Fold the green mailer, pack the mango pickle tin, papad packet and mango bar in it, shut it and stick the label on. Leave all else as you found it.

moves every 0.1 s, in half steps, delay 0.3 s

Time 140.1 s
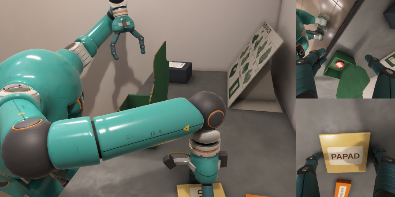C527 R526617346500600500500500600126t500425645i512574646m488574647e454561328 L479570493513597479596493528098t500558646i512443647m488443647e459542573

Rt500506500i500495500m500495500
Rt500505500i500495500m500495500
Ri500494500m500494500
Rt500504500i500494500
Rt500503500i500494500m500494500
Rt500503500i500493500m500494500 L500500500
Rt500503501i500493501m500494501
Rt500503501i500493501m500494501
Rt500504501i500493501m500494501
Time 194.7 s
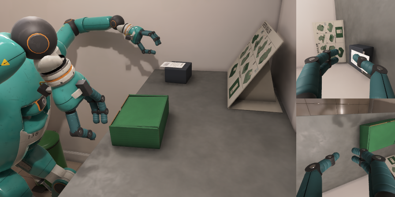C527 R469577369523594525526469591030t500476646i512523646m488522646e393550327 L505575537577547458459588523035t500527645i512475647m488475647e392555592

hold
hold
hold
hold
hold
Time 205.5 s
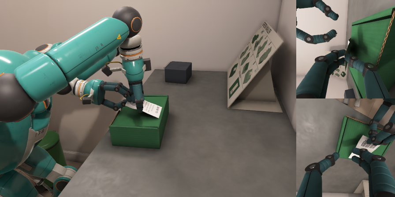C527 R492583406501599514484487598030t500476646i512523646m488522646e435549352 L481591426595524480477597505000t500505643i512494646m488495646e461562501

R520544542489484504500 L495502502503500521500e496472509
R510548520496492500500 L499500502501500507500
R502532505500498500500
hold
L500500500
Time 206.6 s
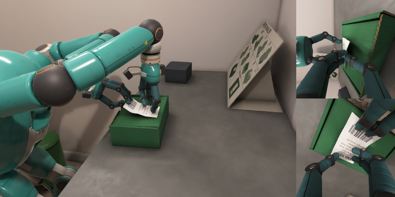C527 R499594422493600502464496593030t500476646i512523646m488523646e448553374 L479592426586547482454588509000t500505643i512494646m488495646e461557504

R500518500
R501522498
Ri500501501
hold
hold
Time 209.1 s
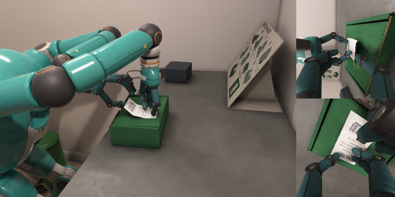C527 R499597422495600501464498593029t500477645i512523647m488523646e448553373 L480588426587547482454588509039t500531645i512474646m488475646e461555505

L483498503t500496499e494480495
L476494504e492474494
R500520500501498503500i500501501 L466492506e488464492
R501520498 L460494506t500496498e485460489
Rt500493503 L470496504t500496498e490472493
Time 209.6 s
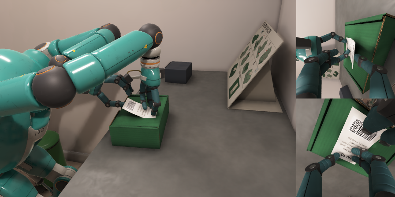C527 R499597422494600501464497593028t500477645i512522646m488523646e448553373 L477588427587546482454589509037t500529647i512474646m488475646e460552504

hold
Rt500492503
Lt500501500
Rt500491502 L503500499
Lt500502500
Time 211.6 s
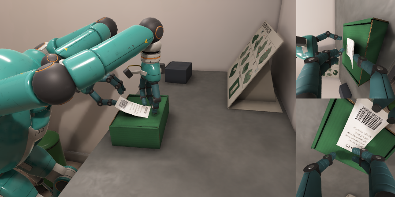C527 R499592422493600502464496593039t500467648i512524647m488523647e448552374 L471587428586547482454588510036t500528646i512474646m488475646e457545502

L514500498e496488505
L514498498e498494504
L517500497e500498504
L515500496t500500499e501502503
L510500498
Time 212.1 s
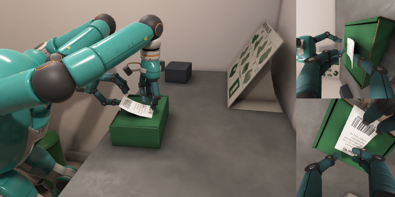C527 R499591422493600501463496593031t500475646i512524647m488523647e448551375 L475587427587547482454588510036t500528646i512474646m488475646e456542503

hold
L502500501
hold
hold
hold
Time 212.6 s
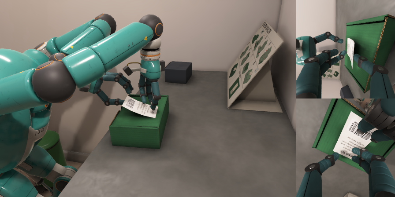C527 R499591422493600501463496593031t500475646i512524647m488523647e448551375 L478586427586547482454588510036t500527645i512474646m488475646e456542504

hold
L497500501t500500501
hold
hold
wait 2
L498506499
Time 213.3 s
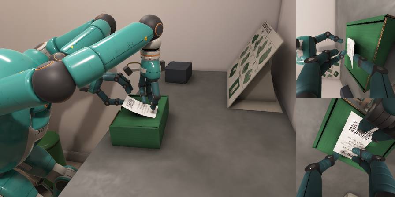C527 R499591422493600501463496593031t500475646i512524647m488523647e448551375 L478586427586547482454588510036t500528646i512474646m488475646e456542504

L498512499
R493506501500496500500 L497514501
R486512502500490500500 L497512501
R483514503500488500500 L497512501
R484512501502490501500 L498512499
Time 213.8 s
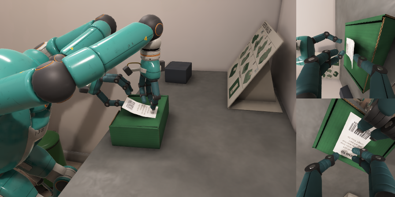C527 R499591422493600501463496593031t500475646i512524647m488523647e448551375 L477588427587547482454588509036t500528646i512474646m488475646e456543504

R490514502502494501500 L498508499
R497518501 Lt500500499
R500518500
R500518500
R500518500
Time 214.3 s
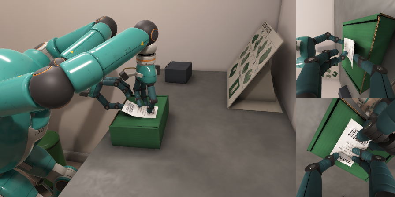C527 R495595423493600502456496590031t500475646i512524647m488523647e447553372 L477591427587547482454588510036t500528646i512474646m488475646e457544503

R500520500 Lt500499500
R500520500i500499499
Lt500498500
hold
Lt500498499
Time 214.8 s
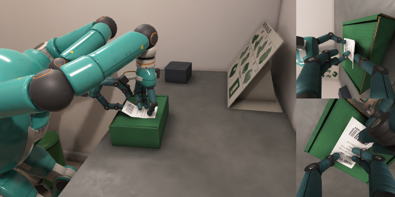C527 R495598423494600501456496590030t500476644i512524647m488523647e447554371 L477591427587547482454588510037t500529646i512474646m488475646e457544503

Rt500502500i500498500m500497499
Rt500505499i500495499m500494498 L497500501
Rt500506499 L492500503t500498500
Rm500496499 L490498502
Rm500499500 L490498502
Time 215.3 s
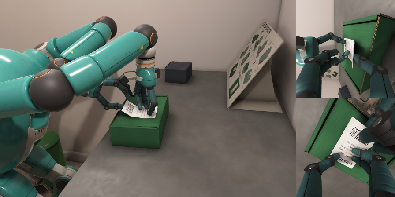C527 R496598423494600501456497590028t500477644i512522646m488522646e447554371 L477591427587547482454588510036t500528645i512474646m488475646e457544503

Rt500502500m500501500 L492500503
Rt500496502i500505502m500506502 L492500503
Rt500496503 Lt500501500
Rt500495503i500504501
hold
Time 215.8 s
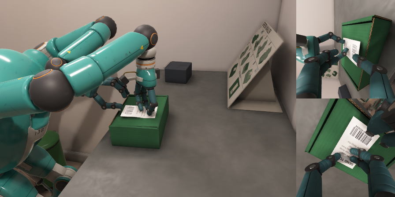C527 R496598422494600501456497590022t500479643i512518645m488518645e447554371 L474590427587547482454588510034t500526645i512474646m488475646e457544502

Rt500496503i500501500
Rt500496503
Rt500495503
hold
L504502500
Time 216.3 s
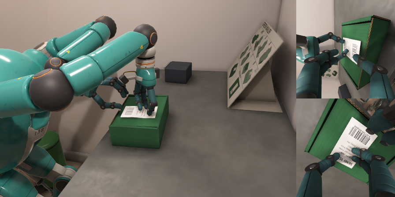C527 R495598423495600501456497590028t500477645i512523646m488523647e447554371 L473590427587547482454588510035t500527645i512474646m488475646e457544502

Rt500495502
hold
hold
R504502500500508500500t500494502e498492499 L484492506t500509500i500491500m500491500e493486497
R510486498501516498500 L468480516500500504500t500517500i500483500m500483500
R516490494502514501500 L475472544501500512500t500524500i500476500m500475500
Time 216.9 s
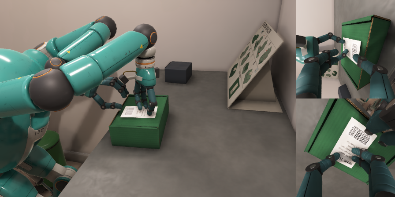C527 R495597423495600501456497590029t500477645i512523647m488523647e447554371 L474590427587547482454588510035t500527645i512474646m488475646e457544502

R520504496502506505500t500502499 L493472572504500520500t500525500i500474500m500474500
R516520499t500504498 L506476587505500527500
R508520502 L513476592506498529500e491488615
R497502501t500502499 L515476591507498528500e482488615
R487484505499498497500t500502500 L515476591505500527500e474496609
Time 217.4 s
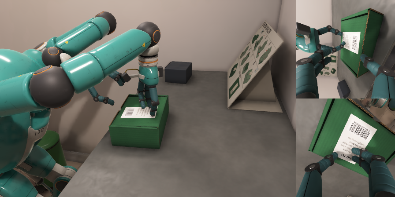C527 R498596422494600502464496593034t500472647i512523647m488523647e448553373 L469585437582554483447584511080t500549646i512452647m488452647e456540512

R467482509498500490500 L515476591504500528500e468502607
R449490510498500486500 L512476585505500527500
R453504507499500488500t500499500 L507484552504500515500
R469516505501500494500t500499500 L503496517
R486524502501500498500
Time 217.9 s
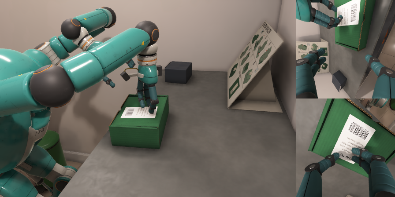C527 R496595423497600500464499593029t500476645i512523647m488523647e447552371 L472579462566574486427567515099t500559646i512442647m488442647e451539543

R493520501
R489494504
R482480505
R475486506e492484494
R470504504
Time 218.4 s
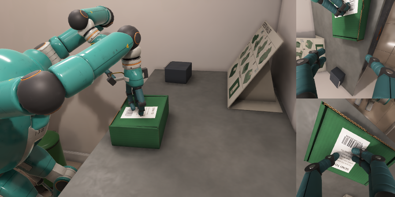C527 R488598424504600499464502593030t500475645i512522646m488522646e444552365 L473577468561579487423562516099t500559646i512442646m488442647e448539550

R479518503
R492524503
R497516501
hold
Rt500501500
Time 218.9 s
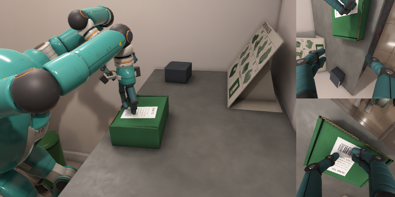C527 R482598425504600500464502593030t500475645i512523647m488523647e443551363 L473577468561578487423562516099t500559646i512442646m488442647e448539550

hold
R500506500t500496500i500506500m500506500
R500480500t500486500i500517500m500517500
R499448497t500474500i500529500m500529499
R492426488501502498500i500523500m500523500
R482428472502504496500t500487500i500513500m500513500
R468446445504508495500t500496500i500503500m500503500e458478448
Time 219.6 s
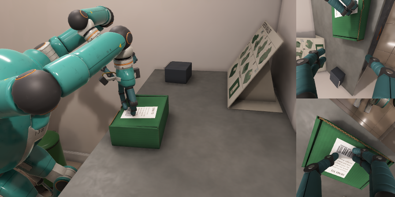C527 R482597425503600499464502593039t500471645i512527646m488527647e443551363 L473577468561579487423562516099t500559646i512442646m488442647e448539550

R458462423507512494500e439488421
R453472412510512493500e428496414
R450476413509512495500e421500417
R450476413507514494500e415500426
R450476413507514494500
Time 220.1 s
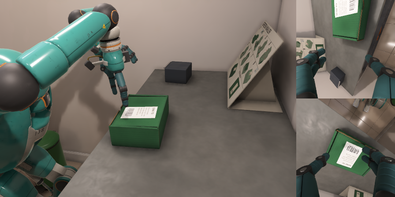C527 R476581415507600503469500595081t500450645i512549647m488548647e434545353 L473577468561578487423562516099t500559646i512442646m488442647e448539550

R448476412507512494500
R452478418507512494500
R470488451
R491496485503502499500
R502500501
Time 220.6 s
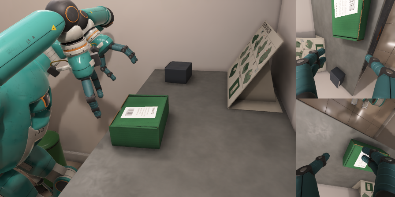C527 R461574388515598510482493598081t500450645i512548647m488548646e405546330 L473577468561578487423562516099t500559646i512442646m488442647e448539550

hold
hold
hold
hold
hold
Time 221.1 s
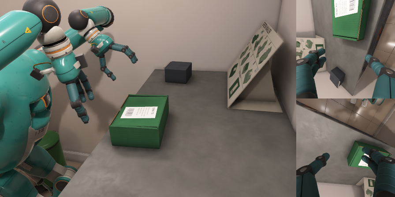C527 R458572384517598511484491598081t500450645i512548647m488548646e402547329 L473577468561579487423562516099t500559646i512442646m488442647e448539550

hold
hold
hold
hold
hold
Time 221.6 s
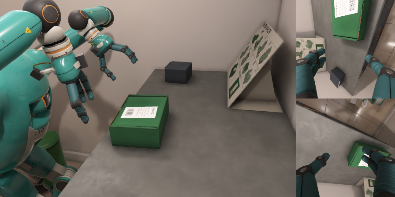C527 R458572384517598511484492598081t500450645i512548647m488548646e402547329 L473577468561578487423562516099t500559646i512442646m488442647e448539550

hold
hold
hold
hold
hold
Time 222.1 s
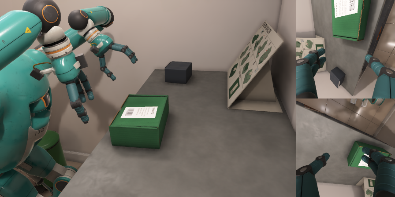C527 R458572384517598511484492598081t500450645i512548647m488548646e402547329 L473577468561578487423562516099t500559646i512442646m488442647e448539549

done
